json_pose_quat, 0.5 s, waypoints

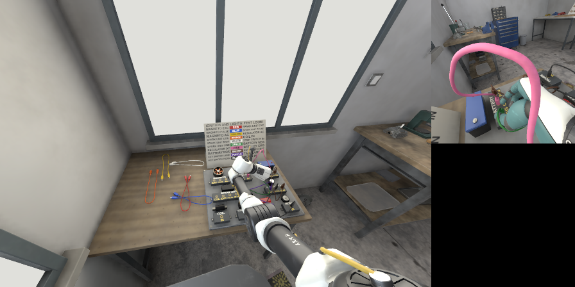R 547 -443 81, 49 -49 -72, -70 -71 0, 8, tips 15 30 125, 16 63 125, 7 43 74, -10 41 66, -21 39 60. Base. Camera 66 -9 740, 76 -20 -62, -25 -97 1
{"arm": {"position": [0.547, -0.443, 0.081], "rotation": [0.143, 0.857, -0.352, 0.347], "gripper": 0.008, "thumb": [0.015, 0.030, 0.125], "index": [0.016, 0.063, 0.125], "middle": [0.007, 0.043, 0.074], "ring": [-0.010, 0.041, 0.066], "little": [-0.021, 0.039, 0.060]}, "base": [0.000, 0.000, 0.000]}

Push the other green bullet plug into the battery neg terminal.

{"arm": {"position": [0.546, -0.441, 0.077], "gripper": 0.000, "thumb": [0.016, 0.046, 0.121], "index": [0.018, 0.050, 0.122], "middle": [0.007, 0.044, 0.073], "ring": [-0.010, 0.041, 0.065], "little": [-0.021, 0.039, 0.059]}}
